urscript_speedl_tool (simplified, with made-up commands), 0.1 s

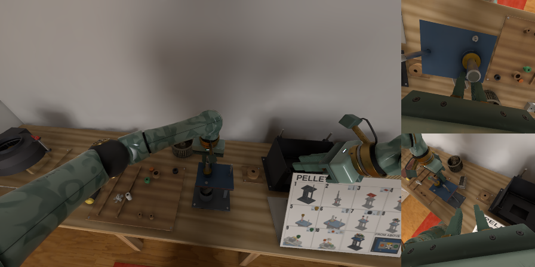R 283 350 261, -40 76 51, 79 0 62, 27. L 28 503 374, -1 100 -1, -99 0 15, 15. Base. Camera 698, 0 67 74, 100 0 0

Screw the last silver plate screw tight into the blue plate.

right: speedl(in_tool([0.000, 0.000, 0.000, 0.00, 0.00, 0.00]), a=5)
right: rq_move(192)
left: speedl(in_tool([0.002, 0.002, 0.013, -0.03, -0.07, -2.14]), a=5)
left: rq_move(221)
set_base([0.000, 0.000, 0.00])
